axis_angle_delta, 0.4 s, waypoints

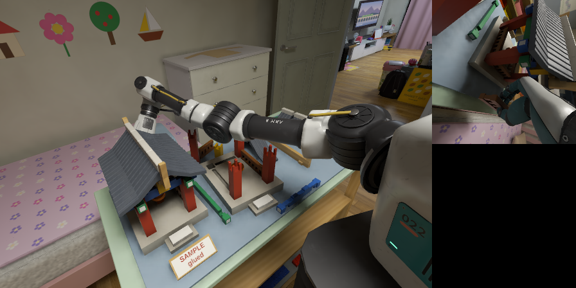R 543 -609 108, 55 -7 -83, -2 99 -10, 8, tips 15 34 124, 24 56 125, 6 59 125, -10 42 56, -22 42 51. Base. Camera 387 84 545, -16 -82 -55, -97 23 -7

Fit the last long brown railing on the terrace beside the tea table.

position: 3.4 -0.9 14.6; rotation: 0.10 -0.06 -0.99 21.6; gripper: 0.0; thumb: 0.1 1.7 -0.6; index: -0.2 -1.1 -0.4; middle: 0.0 -0.8 -0.4; ring: 0.0 0.0 0.0; little: 0.0 0.0 0.0
base: 0.0 0.0 0.0
